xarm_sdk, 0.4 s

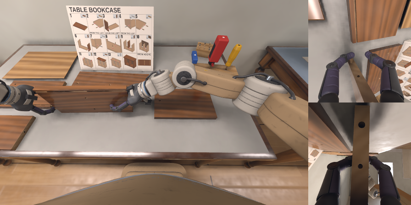R 386 174 65, 1 85 -52, -100 1 0, 10, tips 0 -12 144, 0 15 145. L 399 448 38, 42 -8 -90, 91 2 42, 26, tips 0 22 146, 0 -20 146. Base. Head 1 55. Camera 103 4 481, 57 0 -82, 1 -100 0
right.set_servo_cartesian([386.3, 174.3, 65.1, -179.8, 58.4, -90.3])
right.set_gripper_position(69)
right.move_thumb(0.0, -11.9, 144.5)
right.move_index(0.0, 14.9, 145.2)
left.set_servo_cartesian([398.7, 447.7, 37.8, 154.9, 4.5, 88.9])
left.set_gripper_position(173)
left.move_thumb(0.0, 21.7, 146.2)
left.move_index(0.0, -20.5, 146.5)
base.move(0.0, 0.0, 0.0)
head.move(0.6, 55.4)

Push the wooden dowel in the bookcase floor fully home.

right.set_servo_cartesian([385.3, 183.3, 65.6, -179.8, 58.4, -90.3])
right.set_gripper_position(0)
right.move_thumb(0.0, 24.1, 119.5)
right.move_index(0.0, -36.3, 102.7)
left.set_servo_cartesian([399.5, 435.2, 38.0, 154.8, 5.3, 88.9])
left.set_gripper_position(182)
left.move_thumb(0.0, 22.0, 146.1)
left.move_index(0.0, -22.4, 146.6)
